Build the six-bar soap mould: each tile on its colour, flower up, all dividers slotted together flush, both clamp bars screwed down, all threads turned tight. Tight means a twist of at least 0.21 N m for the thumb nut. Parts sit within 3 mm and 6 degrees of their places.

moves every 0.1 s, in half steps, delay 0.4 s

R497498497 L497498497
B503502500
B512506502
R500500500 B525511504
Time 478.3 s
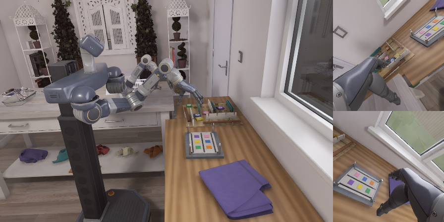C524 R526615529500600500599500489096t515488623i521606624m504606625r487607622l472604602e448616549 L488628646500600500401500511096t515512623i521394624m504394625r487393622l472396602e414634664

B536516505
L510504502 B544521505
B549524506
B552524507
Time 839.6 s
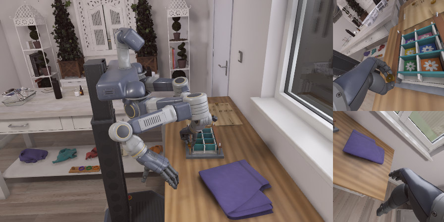C524 R487641410500600500599500486096t515488623i521606624m504606625r487607622l472604602e524584446 L524668514497600503550505413019t516470624i524436625m506437624r490457556l478458551e515599557

L495496507500442497500t501500500i500499500m500499500e512506522
L497498506499412499500t501501500i500497500m500498500e519508545
L498498507499398499500t501501499i500496500m500496500
L500498506501396499500t502502499i500495500m500495500e526516585
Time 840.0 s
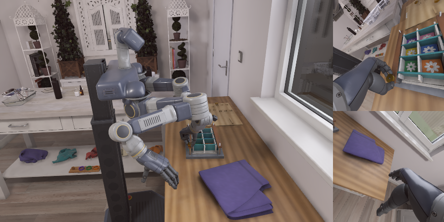C524 R487641410500600500599500486096t515488623i521606624m504606625r487607622l472604602e524584446 L524668514497600503555504417019t515471624i524436625m506437624r490457556l478458551e516600557

L500500506500396500500t501503499r500502504l501502502e524508600
L498500504499396499500t501503500r500501504l500501503
L500498503499394499500t500502500m500498500r500502507l501502506e511502617
L499498501499394499500t500500501m500499501l500501504
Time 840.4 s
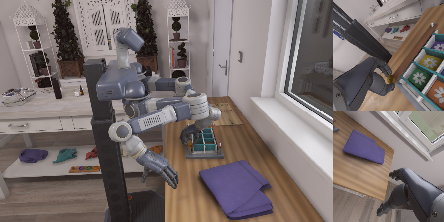C524 R487641411500600500599500486096t515488623i521606624m504606625r487607622l472604602e524585447 L524668515496600501597504476027t515475624i524432625m506433624r490457556l478458551e521603571

L497498503497396500500m500499501r500500504e493488612
L497498503497396500500t499499500r500500502l500500502
L500498503497396500500r500500502e483454580
L497496503497404500500
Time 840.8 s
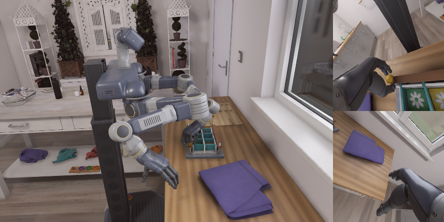C524 R487641410500600500599500486096t515488623i521606624m504606625r487607622l472604602e524584446 L524668515498600499586503551032t516478624i524430625m506430625r490459562l478460556e523603596

L496496504497438500500r500500502l501500501
hold
hold
Ll500501501
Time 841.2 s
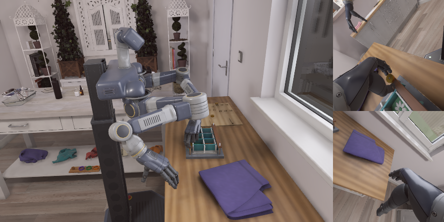C524 R487641411500600500599500486096t515488623i521606624m504606625r487607622l472604602e523584446 L524668515499600497535503594032t515477624i524430625m506430625r490459565l478460558e521597611

hold
hold
L497500500500504500500t500496500i500504500m500505500
L499500501500508500500
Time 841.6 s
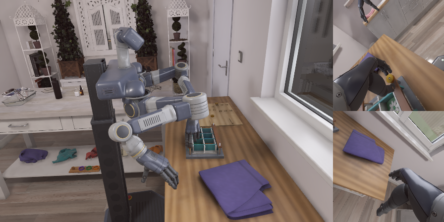C524 R487641410500600500599500486096t515488623i521606624m504606625r487607622l472604602e524584446 L524668515500600496518504598032t515477624i524430625m506430625r490459566l479460559e520590614

L500500500501520501500i500504500m500505499
L499500501501534501500t500497500i500504500m500505499e505536490
L499500501500552500500t500497500i500504500m500501500
L499500501500568500500t500497500i500499500e510542458
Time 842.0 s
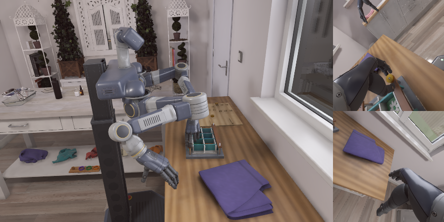C524 R487641410500600500599500486096t515488623i521606624m504606625r487607622l472604602e524584446 L524668515500600496520504598028t515475624i524432625m506432626r490459566l478461560e520591614

L497500503500584500500t500495499i499503499m500503499r500500499
L499500501500598500500t501482494i498509497m499510496r500500497l501499498e513524402
L497500500500604500500t502470488i498516495m499516493
L497498500500606500500t503468486i498517494m499517492r500500497l501499497e499500377
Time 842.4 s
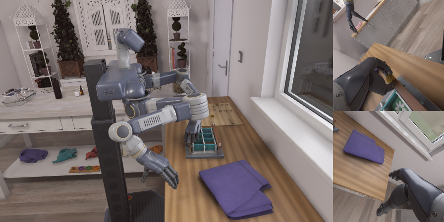C524 R487641410500600500599500486096t515488623i521606624m504606625r487607622l472604602e524584446 L524668515498600497555504583022t516472624i524435626m506434626r490459566l478461560e522601608

L494498500500606500500t502468486i498517494m500517492r500500497
L494498500501604499500t502469487l500500498e480492377
L494498500501604499500t501470488i498514495m499516493r500500497l500500498
L494498500501606499500t501472489i498512496m499514494l500500498e468486408
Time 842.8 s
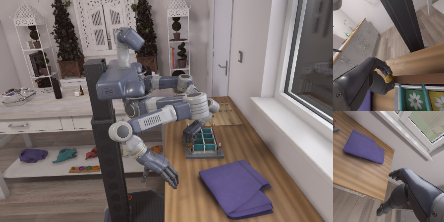C524 R487641410500600500599500486096t515488623i521606624m504606625r487607622l472604602e524584446 L524668515496600498595505531019t516470624i524437625m506436625r490459564l479460558e523604592

L496498501501606499500t500475491i498510497m499513495r500499497l500499498
L496498501501598499500t499478492i498508498m500511496l500499498e477474448
L494498503500562500500t499480493i498507498m499510496r500499497l500499498
L494498503t499482494m499509496l500499498
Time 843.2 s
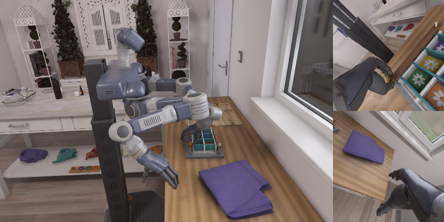C524 R487641410500600500599500486096t515488623i521606624m504606625r487607622l472604602e524584446 L524668515496600502589505454018t516470624i524438625m506437625r490459561l479460555e520603568

Lt498484495i499506498m500508497r500499498l500499498
hold
L497498503t498482494r500499499
hold
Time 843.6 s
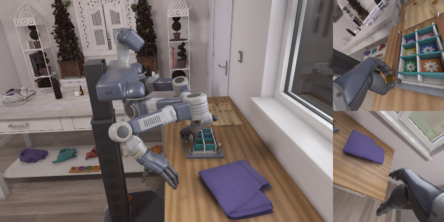C524 R487641410500600500599500486096t515488623i521606624m504606625r487607622l472604602e524585447 L525668515497600504550505413019t516471624i524437625m506437625r490458557l478459552e515599557

Lm499509496
hold
Lt499485496m499508497
L494498503500490497500t499494499i500502500m500503499
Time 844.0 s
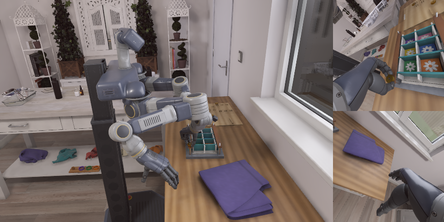C524 R487641410500600500599500486096t515488623i521606624m504606625r487607622l472604602e524584447 L525668515497600504550505413019t516471624i524438625m507436625r490457556l478458551e515599556

L494498503499478496500t500501500i500499500m501499500
L494498503499448496500t500501500i500498500m501498500
L494500503500416497500t500502500i500496500m500497500e517512539
L498500504500402500500t500503500i500496500m500496500
L501498504499398499500t501503499i500495500m500495500r500500503l500501503
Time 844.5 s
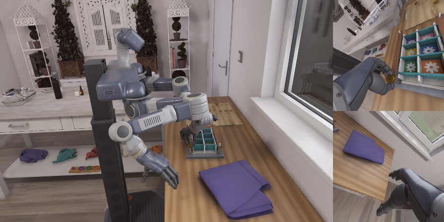C524 R487641410500600500599500486096t515488623i521606624m504606625r487607622l472604602e524585447 L524668515497600504554505416020t515472624i524438625m506436625r490457556l478458551e515599557

L501498504499396499500r500501504e527506598
L498500504497396500500t500501500r500502507l501502506
L497500503497398500500i500499500l500501503e513502615
L497498503497398500500r500500503l500500503
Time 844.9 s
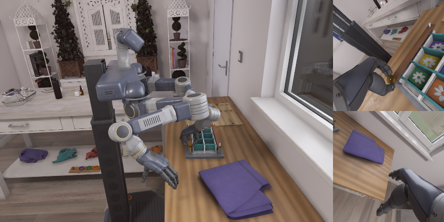C524 R487641410500600500599500486096t515488623i521606624m504606625r487607622l472604602e524585447 L524668515497600502593504463028t515476625i524433625m507432625r490457556l478458551e519601565

L499498501499396499500r500500502l500500502e495490610
L499498501499396499500t500499500r500500502e488474600
L497500503499398499500
L497500503497402500500r500500502l501500501e483434559
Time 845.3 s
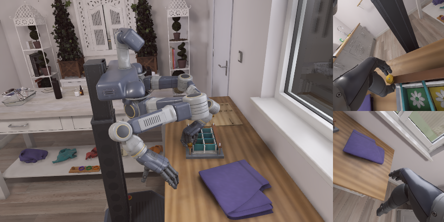C524 R487641411500600500599500486096t515488623i521606624m504606625r487607622l472604602e524585447 L524668515497600499592503539033t515478624i524430625m507430625r490459563l478460556e524603588

L497496503496432498500
L496498504497472500500
L496500501l500501501
hold
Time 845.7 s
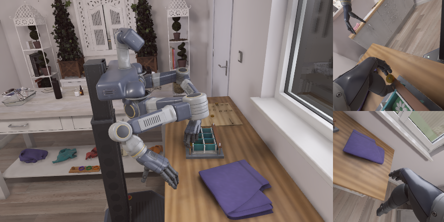C524 R487641411500600500599500486096t515488623i521606624m504606625r487607622l472604602e523585446 L524668515499600497530503595032t515477624i524430625m507430625r490459565l478460558e521593612

hold
hold
L499498501499504499500t500495500i500504500m499505500
L501500501500510500500
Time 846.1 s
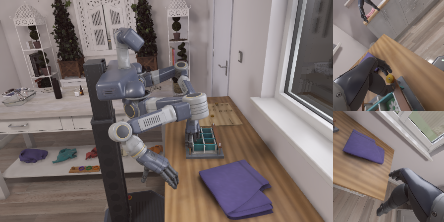C524 R487641410500600500599500486096t515488623i521606624m504606625r487607622l472604602e523584446 L524668515500600496517504598032t515477624i524430625m507430625r490459566l479461559e520589613

L501500501500520500500i500504500m500505500
L499500501500534500500t499496500i500505500m500505500
L499500501501552499500t500497499i499501500m500501499e510542472
L499500501501568499500t501485496i499506498m500507497r500500498l500500498
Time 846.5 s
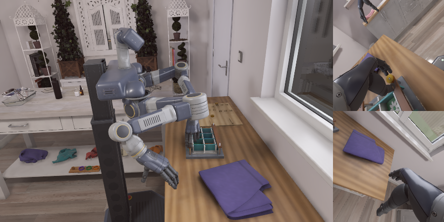C524 R487641410500600500599500486096t515488623i521606624m504606625r487607622l472604602e524584446 L524668515500600495520505598028t516475624i524432625m506432625r490459566l479461560e520590613

L499500501501584501500t503473490i498513495m500512494r500500497l501500497e515536427
L496500501501598501500t503469487i498517494m499515494
L496498501501604499500t503470487m499514494r500500497l501499497e508512384
L496498504501606499500t503469487i497518494m499515494r500500497
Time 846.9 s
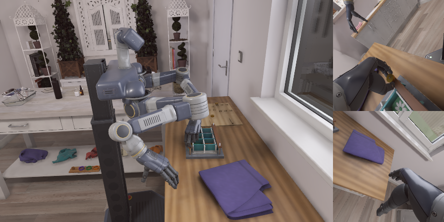C524 R487641410500600500599500486096t515488623i521606624m504606625r487607622l472604602e524584446 L525668515499600496549504587022t515472624i524434626m506436625r490459566l479461560e521598611

L496498504501606499500t503470487m500514494l500500498e489498378
L496498504503604500500t503471488i497517494m500513494r500500497l500500498
L497498506501604499500t503473489i498515495m500511495l500500498e474486394
L497498506501604499500t503476491i498513496m500510496r500500497l500499498
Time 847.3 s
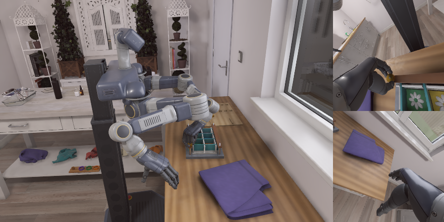C524 R487641410500600500599500486096t515488623i521606624m504606625r487607622l472604602e523585446 L525669514497600498595504531018t516469624i524435625m506438624r490459562l479461556e524603592

L497498506501604499500t503478492i499512496m500509496r500499497l500499498
L497498506501598499500t502480493i499511497m500508497e480480448
L500498506501560499500t502481494l500499499
L500498506501520499500i498510497m500507497r499499499l500499499
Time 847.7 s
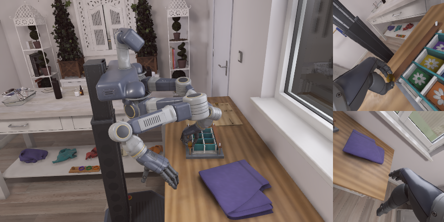C524 R487641410500600500599500486096t515488623i521606624m504606625r487607622l472604602e523585447 L524669514497600501589503454018t515469624i523435625m506438625r490459559l479460553e520602567

Lt502481494
Lt502481494r499499499
Lt502486496i499507498m500505498
L501498507500488500500t501495499i500502499m500502499
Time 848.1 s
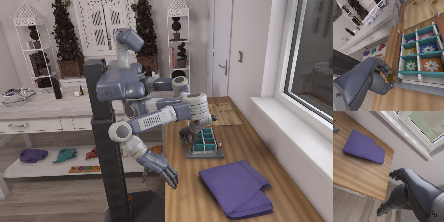C524 R487641410500600500599500486096t515488623i521606624m504606625r487607622l472604602e524585447 L524668514498600504550504413019t515470624i524436625m506438625r491459557l478459551e515599557

L502498509500470500500t500501500i500499500m500499500r500501500
L501498507500440500500t500502500i500498500m500498500e510512520
L503498506499410499500t501502500i500496500m500497500
L501500504499398499500t502503500i500495500m500496500e525512566
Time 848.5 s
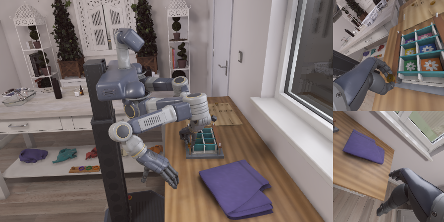C524 R487641410500600500599500486096t515488623i521606624m504606625r487607622l472604602e524585447 L524668514498600504552504415020t515471624i523436625m506438625r490458556l478458551e515599557

L498500504500396500500t501503500m500494500r500500502l500501504
L497498503500396500500m500495500r500501506l500501503e525506596
L499498501497396500500m500497500r500501505l501502506
L499498501497396500500l501501503e513502615
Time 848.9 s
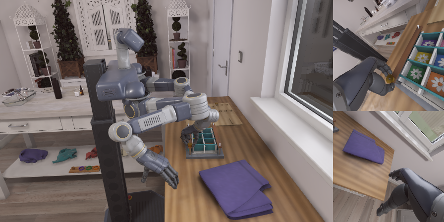C524 R487641410500600500599500486096t515488623i521606624m504606625r487607622l472604602e524585447 L525668515497600502586504449026t514474624i523433625m506434625r490459556l478458551e518601562

L497498503497396500500m500501500r500500502l500500503
L497496503499396499500r500500502l500500502e493488614
L497496503497396500500r500500502e488470600
L497498503497398500500r500500502
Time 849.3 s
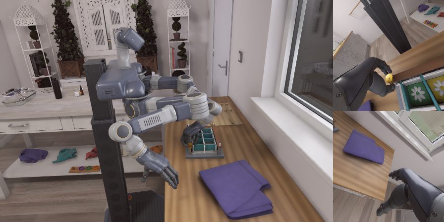C524 R487641410500600500599500486096t515488623i521606624m504606625r487607622l472604602e524584446 L525669515497600500597503524032t515477624i523430625m506429625r490460561l478460556e523603583

L497498503497404500500r500500502l501500501e483434553
L496496501497440500500r500500502
L496496501497478500500
Ll500500501
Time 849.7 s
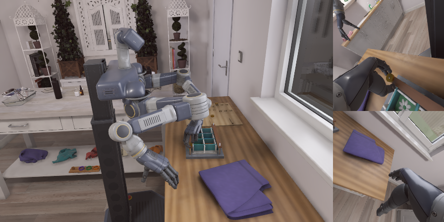C524 R487641411500600500599500486096t515488623i521606624m504606625r487607622l472604602e523585446 L525669515499600498544503590032t515477624i523430625m506430625r490460564l478461558e521597610

hold
hold
hold
L497500500500504500500t500495500i500504500m500505500
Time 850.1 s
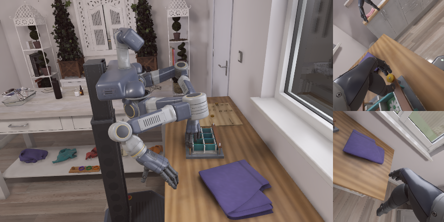C524 R487641410500600500599500486096t515488623i521606624m504606625r487607622l472604602e523584446 L524668515499600496517504598032t515477624i523430625m506430625r490460566l479460559e520589613

L499500499500510500500
L497500500500522500500t500495500i500504500m500505500
L497500500500534500500t500495500i500504500m500505500
L499500501500550500500t500498500i500499500m500501500e508540476
L499500501500568500500t501488497i499505499m500504498r500500499l500500499
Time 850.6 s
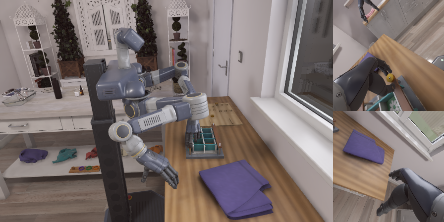C524 R487641410500600500599500486096t515488623i521606624m504606625r487607622l472604602e523584446 L524668515499600496520504598028t515475624i523432625m506432625r490460566l479461560e520591613

L499500501500586500500t502478492i499511497m499509496r500500497l500500497e513538431
L496500501500598500500t503471488i498515495m499513494l501500497
L496498501500604500500t503472488i498516495m500513494r500500497e507514386
L496498501501604499500t503471488m500514494r500500497l501499498
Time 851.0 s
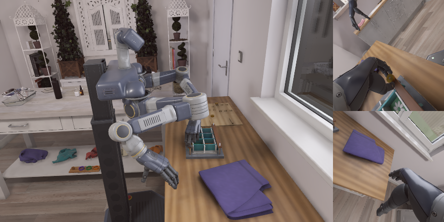C524 R487641410500600500599500486096t515488623i521606624m504606625r487607622l472604602e523585446 L525668515498600496549504587022t515471625i524433625m506435625r490460566l479461560e522600608

L494498503501604499500t502472488i498516495m500513494l501500498e489496378
L496498504501606499500r500500497l500500498
L496498504501606499500t502474489i498514495m500511495r500500497l500500498e471488394
L496498504501604499500t502476491i498513496m500510496l500500498
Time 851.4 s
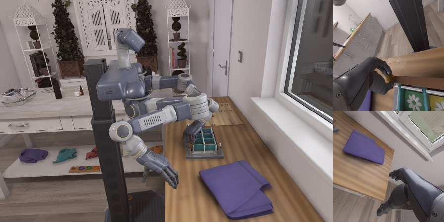C524 R487641410500600500599500486096t515488623i521606624m504606625r487607622l472604602e523584446 L525669515496600498592505540018t516469624i524434625m505437624r490460563l479461557e524604592

L497498506501604499500t502477491i498511496m500509496r500499497l500499498e471478426
L497498506501598499500l500499498
L498498504501562499500t502478492
Li498510497m500508497r500499499l500499499
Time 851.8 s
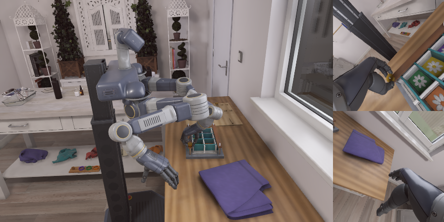C524 R487641410500600500599500486096t515488623i521606624m504606625r487607622l472604602e524584446 L524669514496600501589504454018t515469624i524435625m505437624r490460559l479460554e518602563

L500498506500504497500t502477491i498511496m500509496l500499499
hold
Lt502476491r499498499
L500496506501498499500t501481493i498509497m500507497r500499500
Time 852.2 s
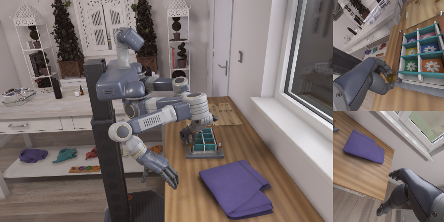C524 R487641410500600500599500486096t515488623i521606624m504606625r487607622l472604602e524584447 L524669514497600504551505414018t515470624i524435625m505437624r490459557l478459552e515599556

L500496508500488497500t500494498i499503499m500502499
L500496508502472496500t500501500i500499500m500499500r500501500
L500496508500440497500t501501500i500498500m500498500r500501500e512504522
L501496507500412497500t502502500i500496500m500496500
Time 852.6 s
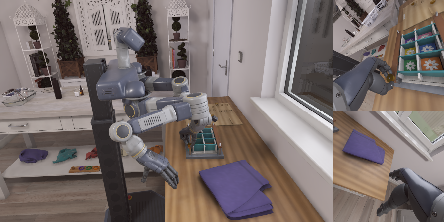C524 R487641410500600500599500486096t515488623i521606624m504606625r487607622l472604602e524584447 L524669514497600504549505413018t515470624i524435625m505437624r490458556l478458551e515599556

L503498506499398499500t502502500i500496500m500495500
L500500506499396499500i500498500e528514588
L500500506499396499500t500502500r500500501l500501501e526504600
L500498503499396499500i500500501m501498501r500501504l500500503
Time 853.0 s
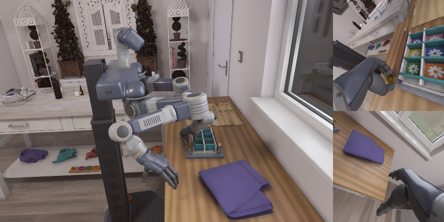C524 R487641410500600500599500486096t515488623i521606624m504606625r487607622l472604602e524584447 L524668515497600503568504427023t514473624i524435624m505437624r490458556l478458551e516600559

L499496501499394499500i500499501r500501503l501502504e511500617
L497498503497394500500r500501506l501502506
L498498504497396500500m500499500l500501503e493488612
L497498503497396500500i500499500r500500504l500500503e488470600
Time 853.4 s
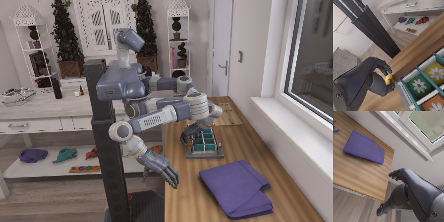C524 R487641411500600500599500486096t515488623i521606624m504606625r487607622l472604602e524585447 L524669515497600501600503495029t515475624i524431624m505432624r490458556l478458551e522602577

L497498503499396499500r500500502l500500502
L497498503497404500500r500500502l501501503e483430550
L496496501496438501500r500500502l500500501
Ll500500501
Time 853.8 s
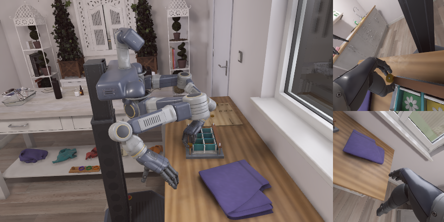C524 R487641410500600500599500486096t515488623i521606624m504606625r487607622l472604602e523584446 L524668515498600498575503566031t515476624i524431625m506430625r490460563l478460557e523601601

hold
hold
hold
L497498503
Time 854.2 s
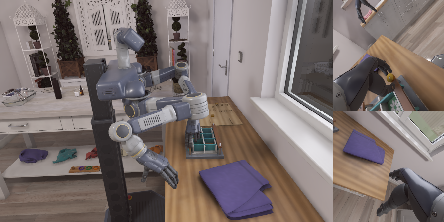C524 R487641410500600500599500486096t515488623i521606624m504606625r487607622l472604602e523584446 L524668515500600496519504598032t515476624i524430625m506430625r490460565l479461559e520589613

hold
L498500504
hold
hold
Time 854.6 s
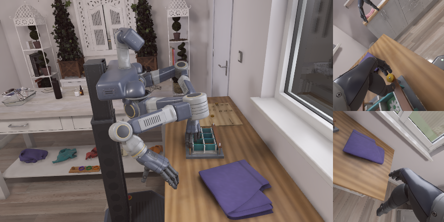C524 R487641410500600500599500486096t515488623i521606624m504606625r487607622l472604602e524584446 L524668515500600496518504598032t515476624i524430625m506430625r490460566l478461560e520589613

hold
L497498500501502499500t500496500i500505500m500504500
L497498497500508500500
L497500497500522500500i500505500m500504500
L497500500500534500500t500497500i499501500m500505500
L499500501500550500500t500497500e508544479
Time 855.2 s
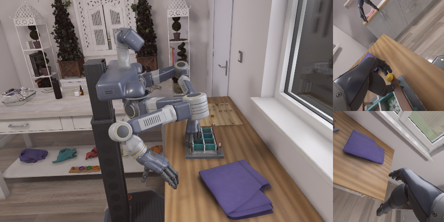C524 R487641410500600500599500486096t515488623i521606624m504606625r487607622l472604602e524584446 L524668515500600496518504598032t515476624i524430625m506430625r490460566l478461560e520589613

L499500501500568500500t500501500i500501500m501500500
L499500501500586500500t500489497i499508498m500505498r500500499l501500499e515538427
L499500501501598499500t501476492i498514496m500511495r500500497l501500497
L496500501503604500500t503467486i498518493m499516492e507516386
